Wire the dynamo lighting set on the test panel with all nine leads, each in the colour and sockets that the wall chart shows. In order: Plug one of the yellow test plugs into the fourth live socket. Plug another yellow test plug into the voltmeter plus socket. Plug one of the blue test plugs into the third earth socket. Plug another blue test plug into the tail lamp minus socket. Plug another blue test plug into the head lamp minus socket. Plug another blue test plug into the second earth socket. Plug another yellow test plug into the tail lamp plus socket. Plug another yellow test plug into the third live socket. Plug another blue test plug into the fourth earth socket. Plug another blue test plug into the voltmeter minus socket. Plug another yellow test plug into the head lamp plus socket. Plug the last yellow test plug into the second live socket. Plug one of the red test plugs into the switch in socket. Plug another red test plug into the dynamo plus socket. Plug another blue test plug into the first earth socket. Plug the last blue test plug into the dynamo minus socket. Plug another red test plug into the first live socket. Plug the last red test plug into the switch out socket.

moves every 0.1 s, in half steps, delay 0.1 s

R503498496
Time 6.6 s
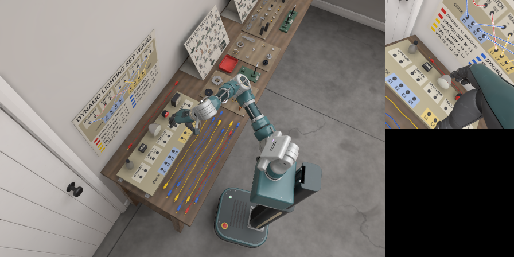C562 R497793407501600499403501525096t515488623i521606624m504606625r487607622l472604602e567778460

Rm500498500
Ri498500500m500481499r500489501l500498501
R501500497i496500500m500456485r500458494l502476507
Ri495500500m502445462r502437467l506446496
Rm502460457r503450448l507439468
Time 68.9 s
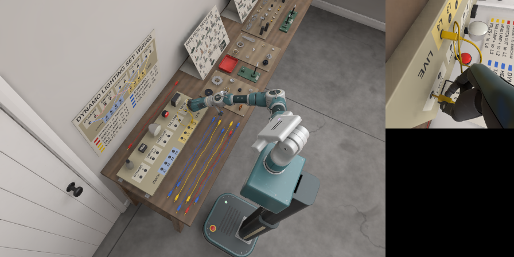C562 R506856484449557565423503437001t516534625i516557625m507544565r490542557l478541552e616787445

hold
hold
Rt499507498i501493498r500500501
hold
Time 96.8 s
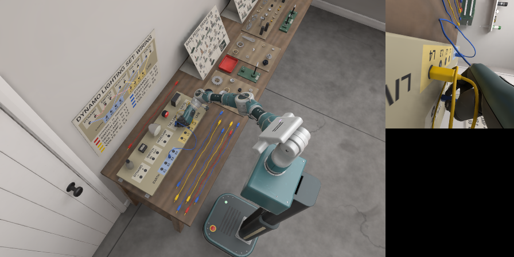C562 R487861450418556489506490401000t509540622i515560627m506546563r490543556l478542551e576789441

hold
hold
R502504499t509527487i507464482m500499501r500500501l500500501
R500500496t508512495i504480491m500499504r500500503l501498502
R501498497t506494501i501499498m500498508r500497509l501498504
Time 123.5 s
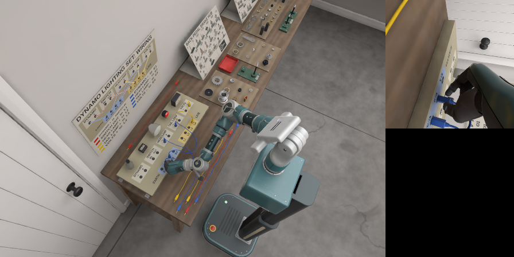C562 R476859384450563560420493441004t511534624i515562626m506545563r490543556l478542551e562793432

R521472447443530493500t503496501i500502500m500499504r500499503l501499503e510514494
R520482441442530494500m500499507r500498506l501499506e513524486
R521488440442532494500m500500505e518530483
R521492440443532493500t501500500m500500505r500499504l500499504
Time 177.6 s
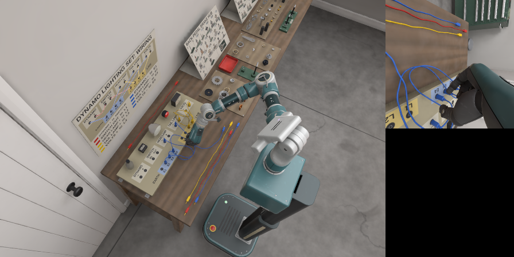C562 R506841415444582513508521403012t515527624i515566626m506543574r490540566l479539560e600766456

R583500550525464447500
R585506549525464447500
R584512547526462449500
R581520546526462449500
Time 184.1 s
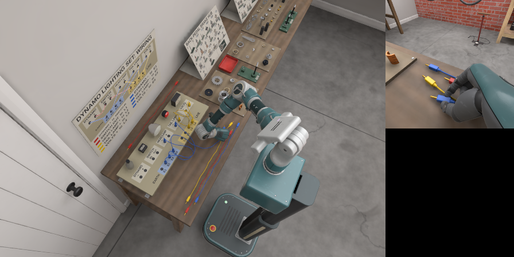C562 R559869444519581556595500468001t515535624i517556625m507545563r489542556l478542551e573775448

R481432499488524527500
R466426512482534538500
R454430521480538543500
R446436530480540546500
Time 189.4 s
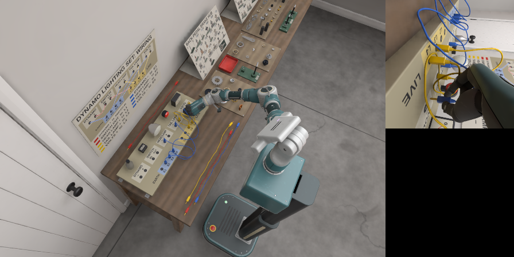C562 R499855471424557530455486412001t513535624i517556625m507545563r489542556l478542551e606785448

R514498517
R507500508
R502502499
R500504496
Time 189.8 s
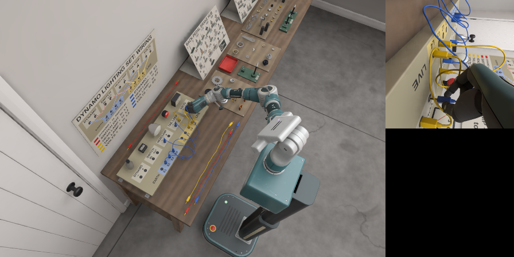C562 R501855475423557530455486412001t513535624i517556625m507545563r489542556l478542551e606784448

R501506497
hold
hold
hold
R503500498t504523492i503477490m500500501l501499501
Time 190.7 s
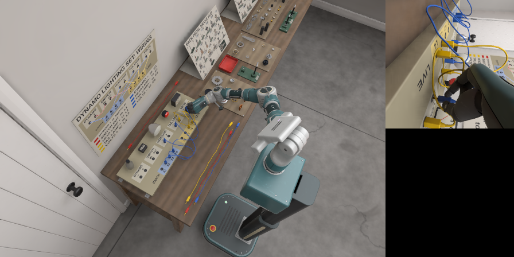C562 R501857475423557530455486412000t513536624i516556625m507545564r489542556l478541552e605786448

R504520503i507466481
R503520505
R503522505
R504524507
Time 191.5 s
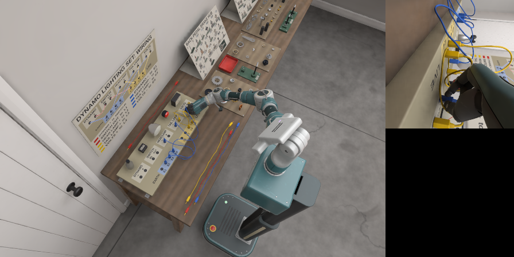C562 R502861476422556529456485412000t510538623i516558626m507545563r489542556l478541551e601789446

hold
hold
R503506501t510527488i507467483m500500501l500500501
R501500497t508513495i503482492m500498503r500500502l501498502
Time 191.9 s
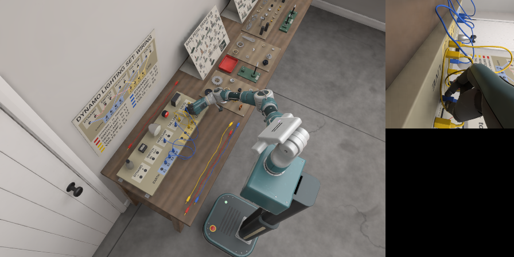C562 R502861476422556529456484412000t509539623i516558626m507545563r489542556l478541551e602789446

R501500497t506495500i500501498m500499506r501498507l501498505
R503498496t505489501i499508499m500499506r501498508l501498507
R510484492t505488502i499509500r500499506
R518464483498502497500t503489502i499508500m500500502r500500504l500500503
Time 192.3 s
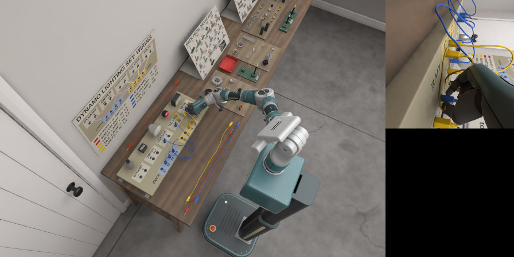C562 R502861476424557530455486412006t514532623i515563625m507544569r490540563l479539557e603788446

R521440461487506493500t503493501i500503500m500500502l500500502
R520424434477512488500i500499500
R516426402467518482500t499501500m499500502
R509436381461522479500t498503500m499500502
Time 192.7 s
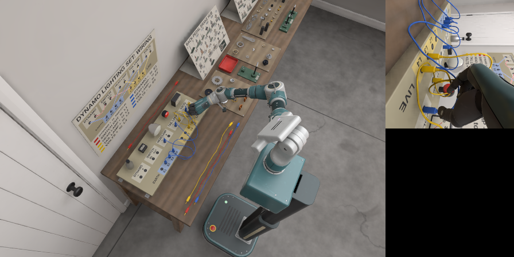C562 R506849467430565528448479417017t517523625i515567625m507544571r490541566l478539560e614779450

R504450367456526479500t498504500m500500502
R502462364456526479500m500500502
R501472362456526479500t500501500
R498478361456528479500
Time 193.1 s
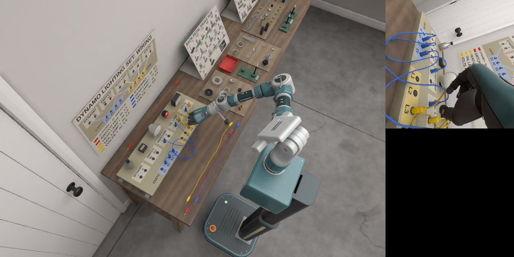C562 R508840439446582516431466436013t515527625i515567625m506543573r490541566l478539560e620767453

R496484362456530479500
R498492361457530480500
R498498361458530482500
R501504362458532482500
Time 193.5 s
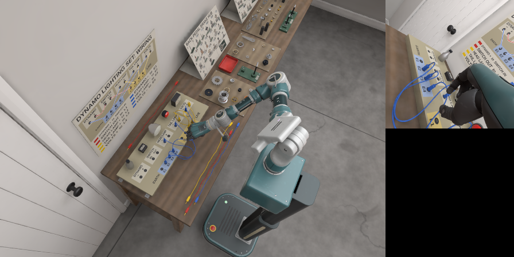C562 R508838410460592499414463464013t515527625i515567625m506543574r490541566l478539560e614766454

R499508363458532482500
R499514363458532482500
R497520364461534483500
R497526364461534483500
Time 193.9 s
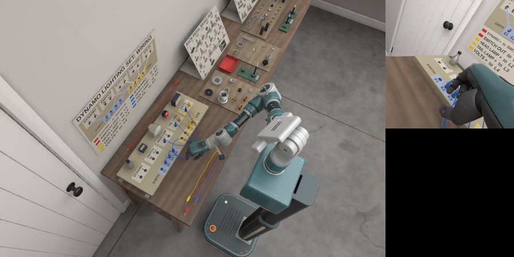C562 R509841382470593478405469496013t515527625i515567625m506543574r490541566l478539560e606782449

R499534368461536483500
R500542372462536485500
R499550384462536485500
R499558400464534486500e500578402
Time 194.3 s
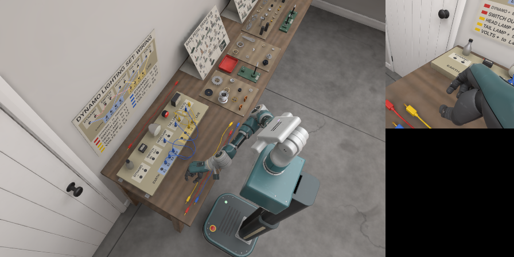C562 R508848354473588460405484527013t515527625i515567625m506543574r490541566l478539560e600806433

R500566427470530487500
R499566453478522489500
R498552476487514493500
R497534490
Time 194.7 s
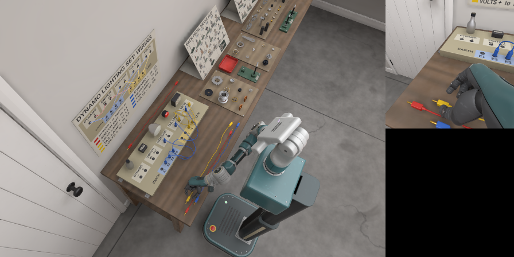C562 R508861341472581448412500547013t515527625i515567625m506543574r490541566l478539560e601819415

R498518497
R500506500500500500500
hold
hold
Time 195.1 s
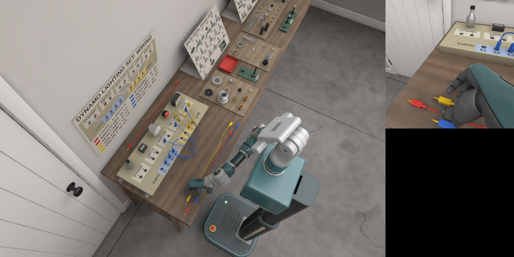C562 R507864340472580447412501548013t515527625i515567625m506543574r490541566l478539560e602820412

R501500497
R498504497
R496508497
R494510497501502502500
R492510498503504501500
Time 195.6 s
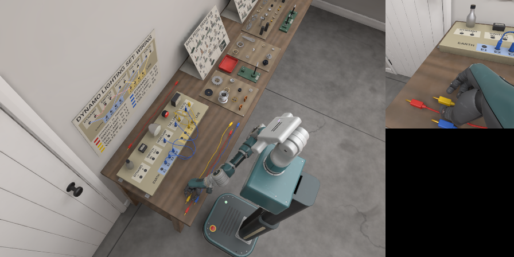C562 R507865340472580447412501548013t515527625i515567625m506543574r490541566l478539560e602820412

R496510497
R499510498
R501512497e497498504
R501512497
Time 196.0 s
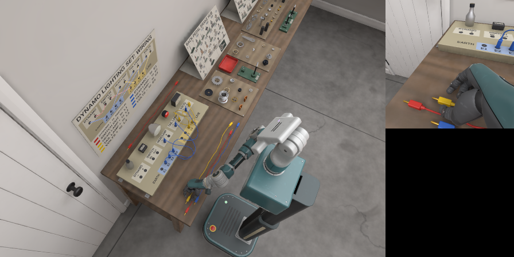C562 R506867340471581449413500550013t515527625i515567625m506543574r490541566l478539560e602821410

R501510497
R501510497
R501510497
R501512497
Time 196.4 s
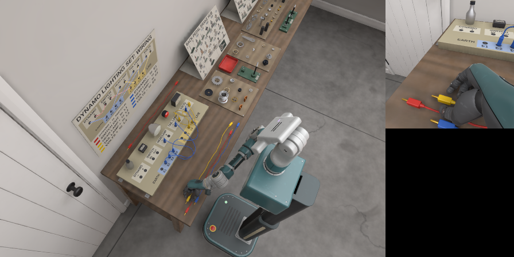C562 R506869340470581449413500550012t515527625i515567625m506543574r490541566l478539560e601821410

R501500497
hold
R499498498t498499500
hold
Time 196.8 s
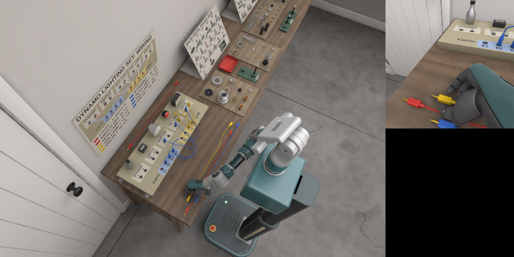C562 R506869340471581449413500550012t516527625i515567625m506543574r490541566l478539560e601821410

hold
hold
Rt500505500i500495500
hold
R501502497t500505500i500495500
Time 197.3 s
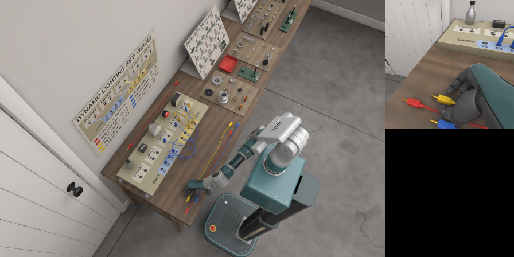C562 R506869340471581449413500550011t515528624i515566625m506543574r490541566l478539560e601821410

Rt500505500i501495500
Rt500504500i501495500
Rt500505500i501495500
Rt499502500i500498500
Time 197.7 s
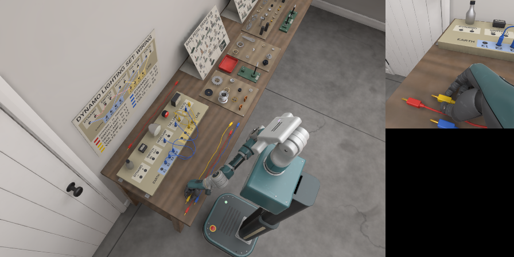C562 R506869340471581449413500550003t516534625i516559626m506543574r490541566l478539560e601821410

Rt500506498i501495498r500500499l500500499
Rt500511496i501489496m500500497r500500497l501500498
Rt501513495i502488495l501501497
Rt500508498i501493498m500500497r500500497
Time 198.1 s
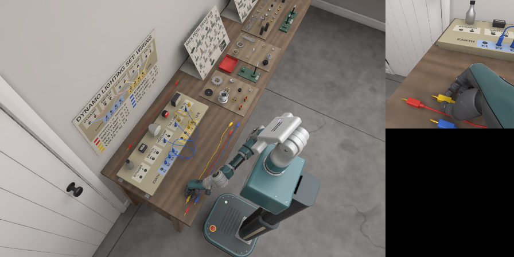C562 R506869340471581449413500550001t516535625i516558625m506544573r490541565l479539559e601821410

Rt500506498i501495498m500500497r500500497l501500497
Rm500500497l500500498
Rm500500497r500500497l500500498
Rm500500497l500501498
hold
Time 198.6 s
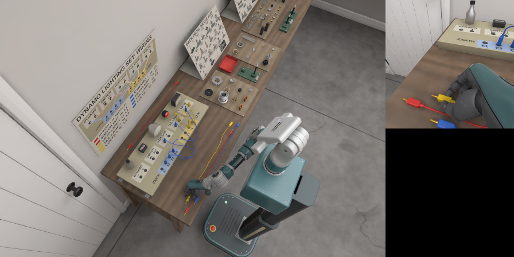C562 R506869340471581449413500550001t516535624i516558625m506544568r491541560l479540554e601821410

Rm500500498r499501498l500501499
R502492499
R503478505503498501500
R501458518509492504500
R496438534521482509500
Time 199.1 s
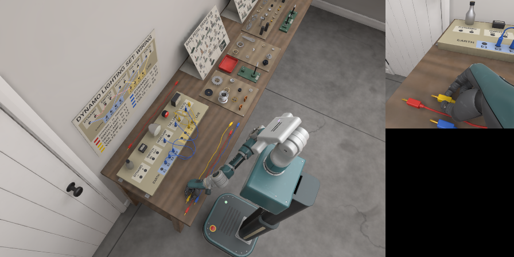C562 R506868341471581449413500549001t516535624i516558625m506544566r490541558l478541553e601821411

R490426552533472514500e474454576
R481426568542464518500e466438590
R472434582546460520500i501493498r500501500e468426594
R469444588547460519500i501494498m500500499r500501499l500500499e476420589
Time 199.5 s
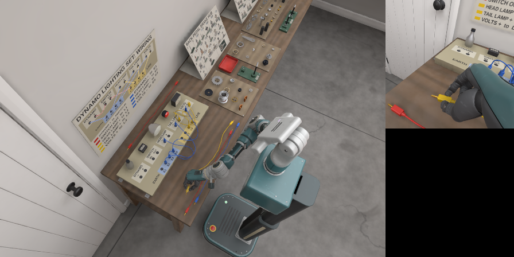C562 R504854352471588462407483531001t516535624i516558625m506544566r490541558l478541553e597812424

R468452591547460519500e483414580
R468456591548458521500e488410573
R468462594548458521500l501500500
R467468596547460519500
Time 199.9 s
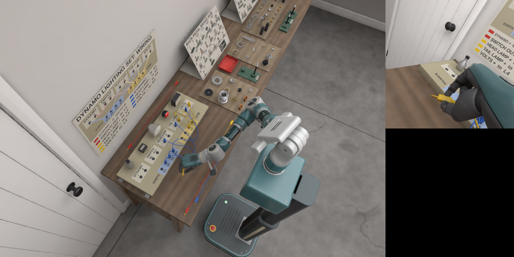C562 R497844372466593484407464494001t516535624i516558625m506544565r490542557l478541552e593795441

R467472596547460519500
R466478599547460519500
R466482599547460519500
R465486602547460519500
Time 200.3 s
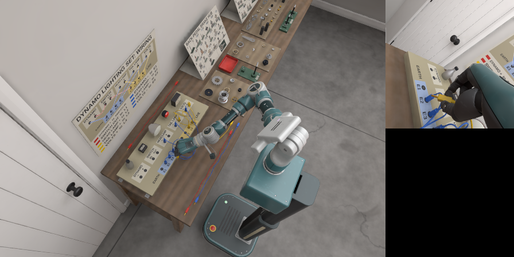C562 R490838393454589504420460455001t516535624i516558625m506544565r490542557l479541552e593778451

R467494601547460519500
R467502601549460518500
R469516595549458518500
R470534586547458519500
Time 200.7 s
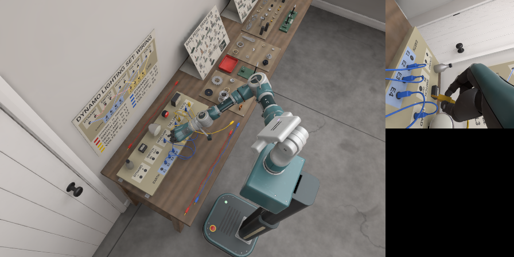C562 R482836415439577517442472423001t516535624i516558625m506544565r490542557l479541552e591767455

R480552566544462517500
R491564537538468515500
R498558513527478512500
R502544499516488507500
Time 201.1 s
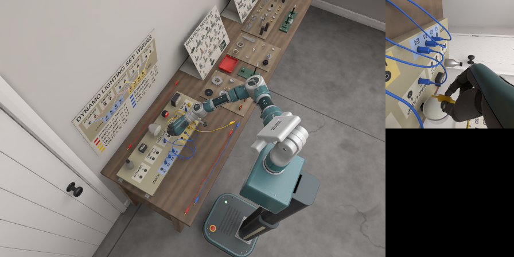C562 R476845430425562521469493405001t516535624i516558625m506544565r490542557l479541552e588773452

R502524499
R501510497
R501500497500500500500
hold
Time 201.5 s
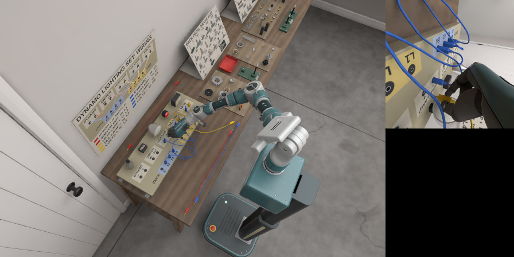C562 R476852431422558521474499403001t516535624i516558625m506544565r490542557l479541552e588779450

R501498497
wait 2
R501502497498500501500
R503508496497500504500
R503512496496500505500
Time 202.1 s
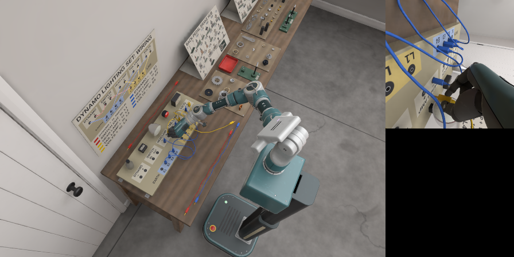C562 R476852431421558520474498403001t516535624i516558625m506544565r490542557l479541552e588779450

R505514497494500506500
R503512498
R503510496
R500506496
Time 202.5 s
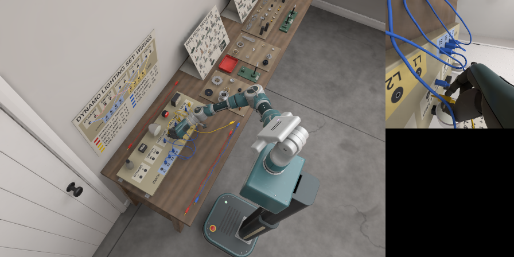C562 R477854431419556518474494404001t516535624i516558625m506544565r490542557l479541552e590784448

R500508496
R501508497
R502506499
hold
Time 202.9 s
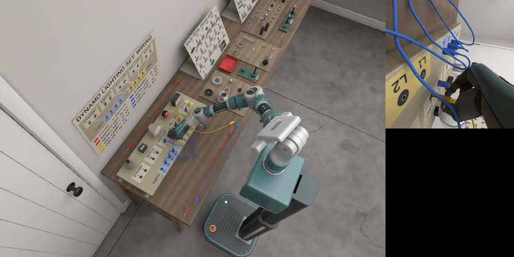C562 R477856430419556518474494404001t516535624i516558625m506544565r490542557l479541552e589785447

hold
hold
R502500499t500507498i501492498m500500501r500500501l500500501
R503502501t501513496i502488496
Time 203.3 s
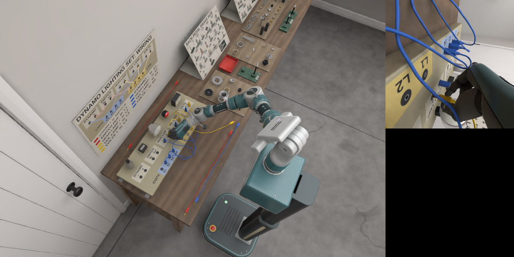C562 R477857431419556518474494404001t515535624i516558625m506544565r490542557l479541552e589786447

R501506502t501515495i502485495m500501499r500500499l500501500
R501512502t501515495i502485494m500501498r500501498l500501499
R503516501t502518493i503481492l500501498
R504520503t503522491i504478490m500500499
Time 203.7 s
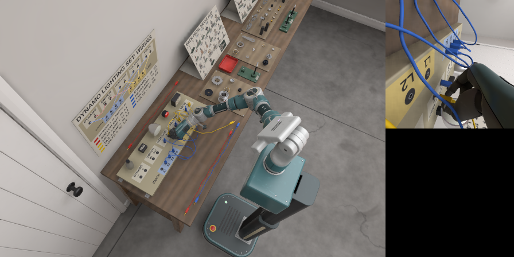C562 R477858431419556518474494404000t514536624i516558625m506545564r490543557l478542552e589786446

R502524503t504525489i505475488m500500499
R501526506t504527488i505472486
R501524506t506530486i506468483
R500520509t508531485i506467482
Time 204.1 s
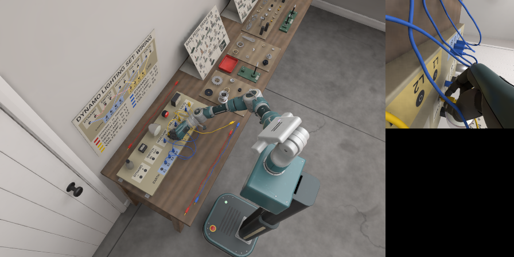C562 R477860431419556517475494403000t510538623i516558625m506545563r490543556l478542551e588789445

R505518509
R508518507r500500499
hold
hold
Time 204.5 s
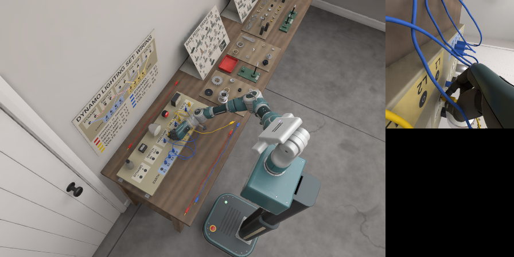C562 R477861431418555517475493403000t509539623i516559625m506545563r490543556l478542551e588789444

R503508501
R501500497t509522491i505474488m500500502r500499502l500499501
R499500498t507505498i501491496m500498504r500498507l501498505
R501498497t505493501i499503500m500499509r500498506l501498507
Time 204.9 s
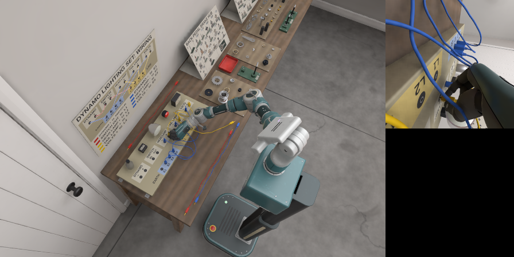C562 R477860431419556518475494404000t510538623i516559625m507545564r490542557l478541551e589789445

R501486497t505492501i499505500m500499505l501498506
R498472497t504492501i499505500m500500503r500500502l500499504
R494466494t502496501m500500502r500500502l500500502
R495472491t500499500i500501500r500500502
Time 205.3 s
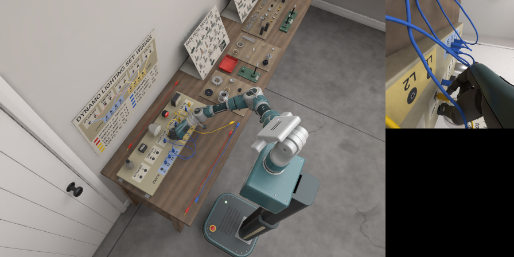C562 R476857431419556518474494404008t516530624i515564625m507543570r490541563l479539559e589787446

R496482493t499501500i500499500m500500502r500500502
Rm500500502r500500502
hold
Rt500502500i500498500
Rt500504500i500496500
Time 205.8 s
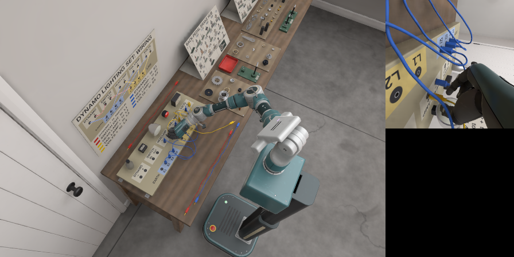C562 R476854431419556518474494404008t515530624i515563625m507543573r490540566l479539559e589784448

hold
Rt500504500i501496500
Rt500504500i501496500
Ri501496500
